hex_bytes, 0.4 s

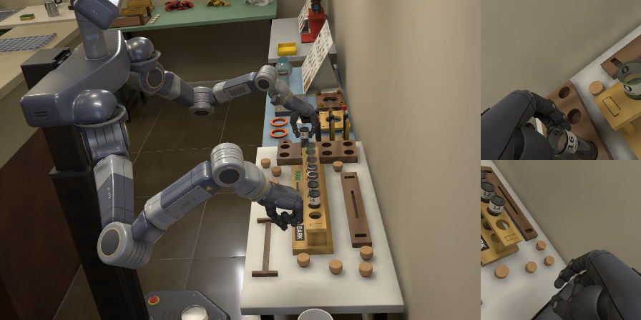R 20 711 917, 0 100 0, 94 0 34, 0, tips 17 47 121, 21 73 125, 5 33 83, -10 40 66, -21 39 59. L 131 818 1564, 0 100 0, -100 0 8, 27, tips 15 -24 125, 24 -65 126, 6 -67 126, -10 -40 66, -21 -40 59. Base. Camera 929, -6 50 87, 99 11 0

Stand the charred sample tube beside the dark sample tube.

800800800800800800FEA8008008008008008008008008008008008008008008007FA7FD744800800800E3F80C75D7DC7F78037F88008597E88018017DD7FC8007D9800800800
